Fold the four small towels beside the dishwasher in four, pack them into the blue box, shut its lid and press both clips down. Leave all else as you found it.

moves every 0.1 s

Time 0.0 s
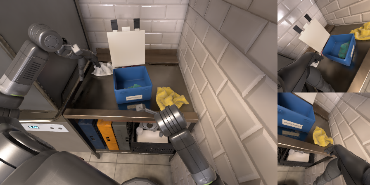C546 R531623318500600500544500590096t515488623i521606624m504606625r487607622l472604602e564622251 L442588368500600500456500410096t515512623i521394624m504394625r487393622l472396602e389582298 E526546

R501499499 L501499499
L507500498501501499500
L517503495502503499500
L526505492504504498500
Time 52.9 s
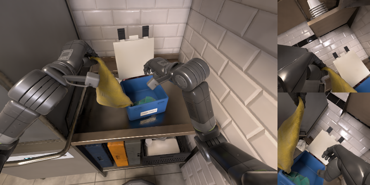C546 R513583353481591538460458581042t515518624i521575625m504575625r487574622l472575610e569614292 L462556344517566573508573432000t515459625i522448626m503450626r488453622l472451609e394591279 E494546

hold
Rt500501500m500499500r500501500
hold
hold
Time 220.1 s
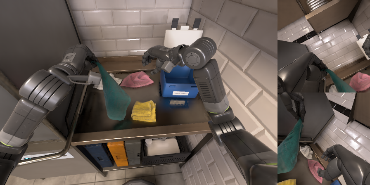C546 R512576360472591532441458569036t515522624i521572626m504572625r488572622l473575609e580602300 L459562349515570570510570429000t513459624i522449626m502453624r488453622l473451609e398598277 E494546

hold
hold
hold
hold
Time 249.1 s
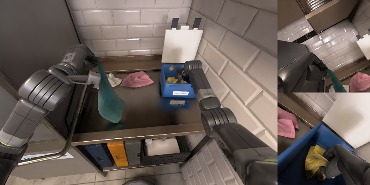C546 R567636408500600501503499600022t515532624i521569625m504568626r488564621l473566609e573597306 L459562349515570570510570429000t513459624i522449626m502453624r488453622l473451609e398598277 E494546

R499473494
R498473494501500500500
R497472495502500500500
R495473495502499500500
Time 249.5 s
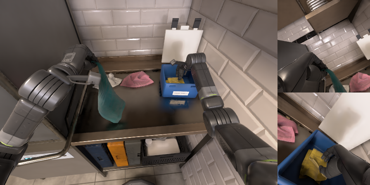C546 R566625406500600503503497600022t515532624i521570625m504568626r488564621l473566609e575597306 L459562349515570570510570429000t513459624i522449626m502453624r488453622l473451609e398598277 E494546

R493473496502499500500t500491501m500502500r500507500l500507500
R492474496502498500500
R491474497503497500500
R490475497503497500500t500497500
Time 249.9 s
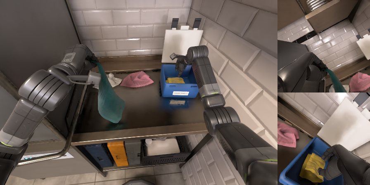C546 R563614405500600507499493600031t515524625i521570625m504570626r488571621l473573609e575596306 L459562349515570570510570429000t513459624i522449626m502453624r488453622l473451609e398598277 E494546

R491478497
R493484498501499500500
R496491498501499500500
R499496499
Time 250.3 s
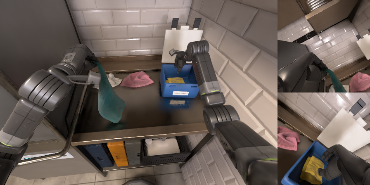C546 R560608405500600509498491600031t515523625i521570625m504570626r488571621l473573609e574595307 L459562349515570570510570429000t513459624i522449626m502453624r488453622l473451609e398598277 E494546

hold
hold
R499499498500500501500r500499500
R495497494500499504500t500498500i500503500m500503500r500502500l500502500 L502499498500501500500
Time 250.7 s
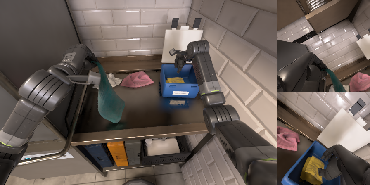C546 R560608405498600509498491600032t515523625i521570625m504570626r488571621l473573609e574595307 L459562349515570570510570429000t513459624i522449626m502453624r488453622l473451609e398598277 E494546

R489495489499497507500 L503498498500502500500
R484492485499496510500 L505498498500503500500
R481491483499495512500 L506498498500504500500
R479492481498495513500 L507498497500505500500
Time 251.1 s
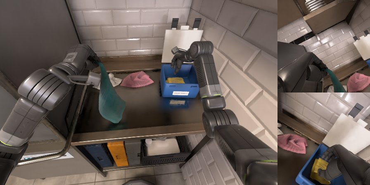C546 R552605398482598506493492599036t515522625i521573625m504573626r488573621l473575609e574598305 L461562349518570569506570428000t513459624i522449626m502453624r488453622l473451609e398598277 E494546

R479491481498495514500 L507498497500505500500
R479491481499495514500 L507498497500504500500
R479492482499495513500 L507497498500504500500
R479494483498495513500 L507497498500505500500
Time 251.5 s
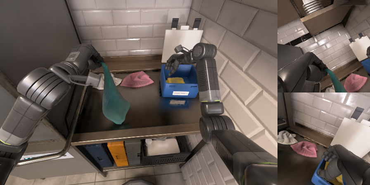C546 R542602391463593502487492599036t515522625i521573625m504573626r488573621l473575609e572603302 L465561348523570568501569428000t513459624i522449626m502453624r488453622l473451609e398598278 E494546

R478494484497495513500 L507498498500505500500
R478496485496495513500 L506498497501504500500
R477497487495495513500 L507498497501504499500
R477499487495495513500e494505497 L507498498500504499500
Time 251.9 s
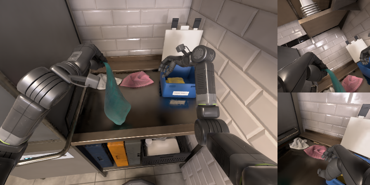C546 R532600384445583493481495598036t515522625i521573625m504573626r488573621l473575609e568606301 L468561347528569566497570428000t513459624i522449626m502452624r488453622l473451609e398598278 E494546

R476500487495495513500e500505495 L507498498500505500500
R477499488495496513500e502505495 L507498497500505500500
R477499488495496513500e502505495 L507497497500504500500
R477500488495496513500e502506495 L507497498500504500500
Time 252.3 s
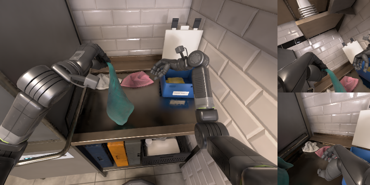C546 R521600379431570483475498597036t515522625i521573625m504573626r488573621l473575609e568608298 L471560347532570564492570429000t513459624i522449626m502452625r488453622l473451609e398597278 E494546

R477500488495495513500e501505495 L507498498500504500500
R476499488495495513500e501505495 L507498498500505500500
R476499487495496513500e500506494 L507497498500505500500
R476500487495496513500e499506493 L507498497500504500500
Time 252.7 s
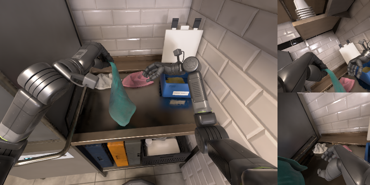C546 R510600373420554473469500595036t515522625i521573625m504573626r488573621l473575609e568611296 L474560346536570562487569429000t513459624i522449626m502452625r488453622l473451609e398596279 E494546

R477500488496496512500e499505494 L507498497501504500500
R482500491497497509500e499504496 L505499498500504500500
R488500493498498507500e500503498 L504499499
L502498499
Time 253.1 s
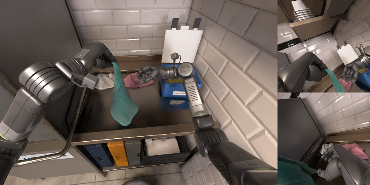C546 R502600370415542468464500593036t515522625i521573625m504573626r488573621l473575609e568613294 L476560346539570560484569430000t513459624i522449626m502452625r488453622l473451609e398596279 E494546

hold
R501498499500500500500
hold
R500499499
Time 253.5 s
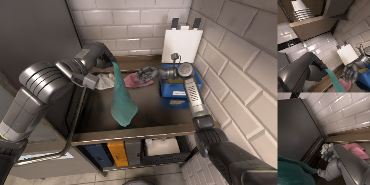C546 R503599370415542468464500593036t515522625i521573625m504573626r488573621l473575609e568613294 L476560346539570560484569430000t513459624i522449626m502452625r488453622l473451609e398596279 E494546

hold
hold
hold
hold
